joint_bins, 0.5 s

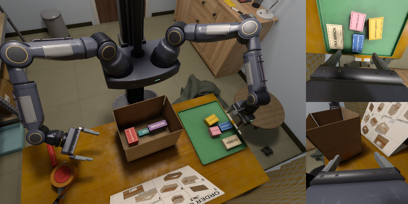R joints 70 53 34 85 21 62 52, 457 -359 155, 37 83 -42, 92 -40 0, 108. L joints 44 56 40 75 -60 64 -79, 539 395 112, 0 0 -100, -100 0 0, 98. Torso joints 565. Base. Camera 741 -224 918, -47 23 -85, 34 94 7

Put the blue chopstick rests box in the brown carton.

128 128 128 128 128 128 128 250 128 136 123 127 124 121 129 162 128 128 128 128
